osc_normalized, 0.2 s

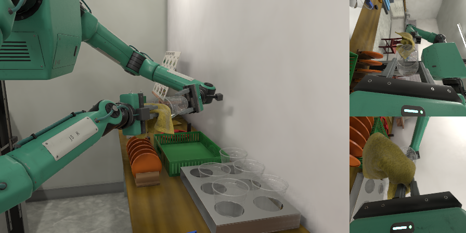R 373 11 269, 61 79 -10, -5 16 99, 12. L 477 179 259, -62 -78 -5, -21 11 97, 58. Base. Camera 347 -817 452, 11 97 -23, 99 -11 0

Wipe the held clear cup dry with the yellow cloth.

[0.063, -0.157, -0.229, 0.022, 0.049, -0.186, 0.87, 0.013, 0.025, -0.005, 0.117, -0.178, -0.069, -0.02, 0.000, 0.000, 0.000]
